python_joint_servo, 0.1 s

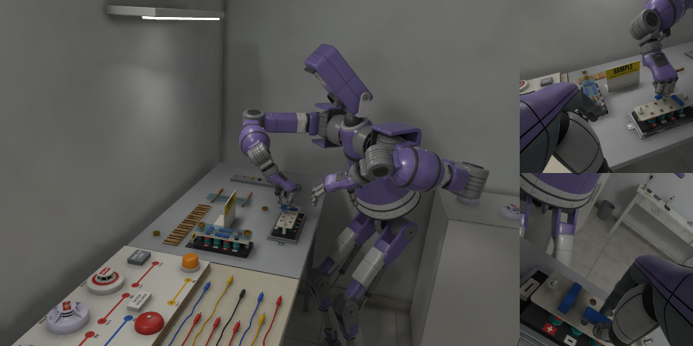R joints 119 30 -100 106 124 -67 -75, 363 0 913, -1 0 -100, -76 64 1, 3, tips 15 34 124, 16 58 126, 7 45 63, -10 43 56. L joints 115 96 -73 115 129 -73 -13, 361 298 1062, -27 -32 -91, -76 65 0, 96, tips 15 12 123, 21 -106 124, 4 -106 125, -13 -107 122. Torso joints 400. Base. Camera 1111 1274 1582, -42 -84 -35, -90 43 5
right.servo_j([2.073, 0.523, -1.747, 1.842, 2.162, -1.171, -1.302])
right.gripper.move(0.003)
right.move_thumb(0.015, 0.034, 0.124)
right.move_index(0.016, 0.058, 0.126)
right.move_middle(0.007, 0.045, 0.063)
right.move_ring(-0.010, 0.043, 0.056)
left.servo_j([2.008, 1.672, -1.277, 2.006, 2.257, -1.277, -0.235])
left.gripper.move(0.096)
left.move_thumb(0.015, 0.012, 0.123)
left.move_index(0.021, -0.106, 0.124)
left.move_middle(0.004, -0.106, 0.125)
left.move_ring(-0.013, -0.107, 0.122)
torso.move(0.400)
base.move(0.000, 0.000, 0.000)

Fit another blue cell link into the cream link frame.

right.servo_j([2.050, 0.506, -1.752, 1.821, 2.140, -1.154, -1.311])
right.gripper.move(0.000)
right.move_thumb(0.016, 0.045, 0.121)
right.move_index(0.018, 0.047, 0.122)
right.move_ring(-0.010, 0.042, 0.056)
left.servo_j([2.008, 1.673, -1.277, 2.006, 2.258, -1.276, -0.236])
